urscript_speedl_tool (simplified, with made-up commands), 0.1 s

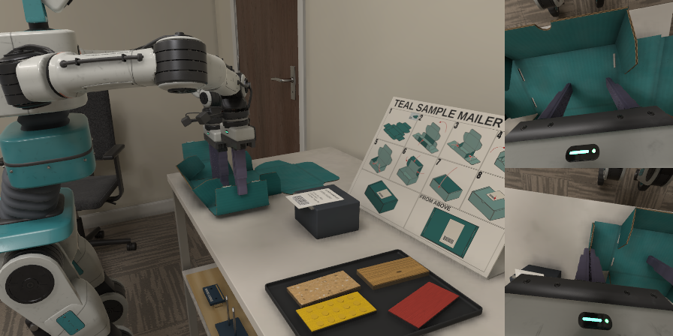R -48 393 979, 2 100 -6, -36 6 93, 2. L -122 448 1201, 1 100 0, -36 0 93, 84. Base. Camera 462, -2 33 95, 100 5 0

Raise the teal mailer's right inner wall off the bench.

right: speedl(in_tool([0.001, 0.034, -0.097, 0.11, 0.00, 0.00]), a=5)
right: rq_move(255)
left: speedl(in_tool([0.000, 0.000, 0.000, 0.00, 0.00, 0.00]), a=5)
left: rq_move(87)
set_base([0.000, 0.000, 0.00])
